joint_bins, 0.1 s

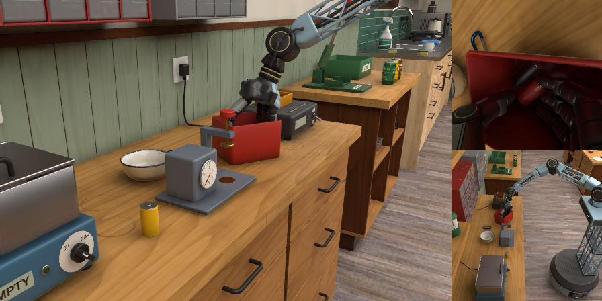R joints 45 79 53 76 133 -38 -52, 898 -131 57, 27 33 -91, -46 -78 -42, 45, tips 0 -34 176, 30 30 178, 0 35 178, -30 31 178. Torso joints 679. Camera 357 835 402, 49 -81 -33, -85 -52 0

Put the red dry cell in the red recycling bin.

128 127 128 128 128 128 128 76 128 128 128 128 128 128 128 128 128 128 128 128 128
